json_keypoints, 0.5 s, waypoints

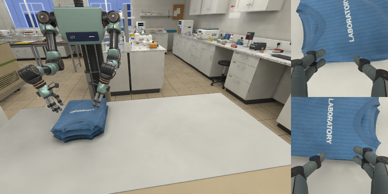R 537 -118 951, 1 38 -93, 99 14 7, 59, tips 0 -39 146, 12 38 147, -12 37 147. L 537 113 953, 1 -38 -93, -99 14 -7, 60, tips 0 39 146, 12 -38 147, -12 -38 147. Base. Camera 1335 302 1412, -87 12 -48, 14 99 -1
{"right": {"points": [535.9, -163.5, 1062.4, 498.1, -123.5, 948.6, 576.3, -112.6, 954.0], "thumb": [0.0, -38.7, 146.0], "index": [11.5, 37.7, 146.9], "middle": [-11.5, 37.4, 147.2]}, "left": {"points": [536.6, 158.2, 1064.0, 498.1, 118.5, 950.2, 576.9, 107.3, 955.5], "thumb": [0.0, 39.3, 145.7], "index": [11.5, -37.6, 146.7], "middle": [-11.5, -37.5, 146.7]}, "base": [0.0, 0.0, 0.000]}

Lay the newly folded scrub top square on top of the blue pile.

{"right": {"points": [533.9, -163.5, 1063.2, 496.1, -123.6, 949.4, 574.7, -112.6, 954.9], "thumb": [0.0, -38.6, 146.0], "index": [11.5, 38.0, 146.9], "middle": [-11.5, 38.0, 146.6]}, "left": {"points": [534.6, 158.1, 1064.5, 496.1, 118.5, 950.7, 575.2, 107.2, 956.1], "thumb": [0.0, 39.8, 146.0], "index": [11.5, -37.9, 146.8], "middle": [-11.5, -37.9, 146.8]}, "base": [81.9, 0.1, 0.002]}
